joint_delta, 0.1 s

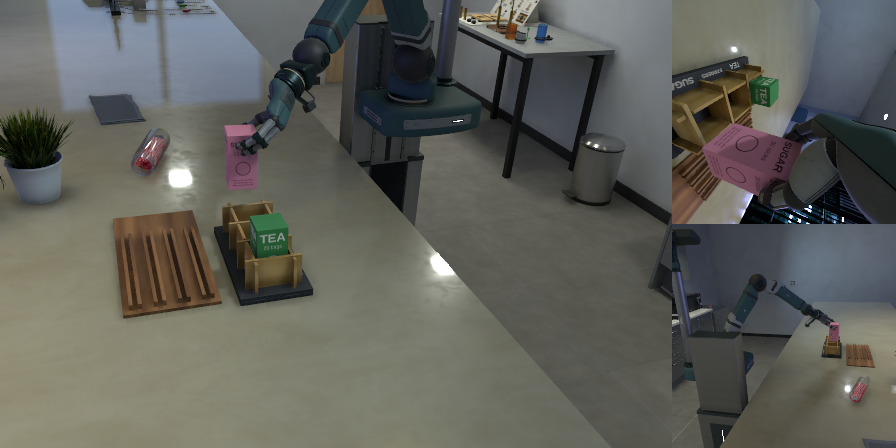R joints 55 26 101 -9 -67, 433 -570 1217, -11 -81 -58, 99 -13 0, 53, tips 15 11 124, 24 79 125, 7 79 125. Torso joints 763. Base. Camera 1631 -880 1712, -80 35 -48, 37 93 5

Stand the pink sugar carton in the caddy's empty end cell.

R470528493479500485t500509499i500495499m500495499
